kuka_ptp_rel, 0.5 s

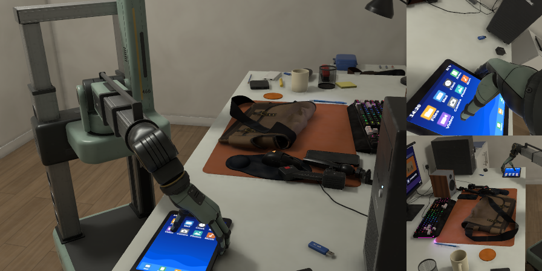R joints 8 95 140 142 23 -81 -50, 758 -19 26, -17 -6 -98, 72 67 -17, 96, tips 15 -12 123, 21 106 124, 4 108 125, -13 107 122. Torso joints 418. Camera 1449 -370 602, -81 44 -39, 49 87 -4

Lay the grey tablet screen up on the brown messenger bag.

PTP_REL {A1 5.53, A2 0.35, A3 -19.9, A4 -20.1, A5 1.58, A6 -4.01, A7 -7.99}
SET_middle({middle_x 0.1, middle_y -1.0, middle_z 0.4})
